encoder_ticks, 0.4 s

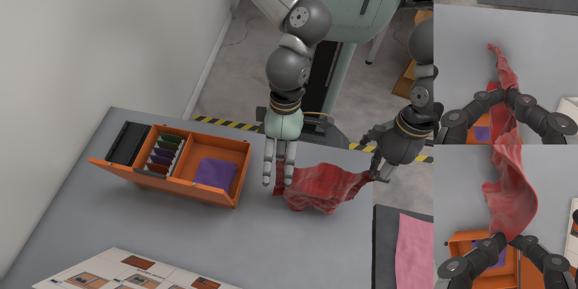R joints 127 11 -121 72 -72 38 148, 637 -83 299, 11 7 -99, 99 4 11, 0, tips 0 -7 146, 23 77 145, 0 8 148, -23 89 140. L joints 131 12 -130 74 -66 45 -30, 636 120 298, 6 -7 -100, 100 0 6, 0, tips 0 8 145, 23 -78 145, 0 -7 147, -23 -78 145. Torso joints 670. Base. Camera 1020 -73 896, -51 -23 -83, -29 95 -9
3496,2174,675,2872,1224,2480,3729,0,0,-7,146,23,77,145,0,8,148,-23,89,140,3539,2184,568,2889,1292,2563,1701,0,0,8,145,23,-78,145,0,-7,147,-23,-78,145,670,0,0,2048

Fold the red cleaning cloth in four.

3496,2174,675,2872,1224,2481,3729,0,0,7,140,23,77,145,0,-13,138,-23,89,140,3539,2184,568,2889,1292,2562,1702,0,0,-3,140,23,-78,145,0,11,138,-23,-78,145,670,0,0,2048
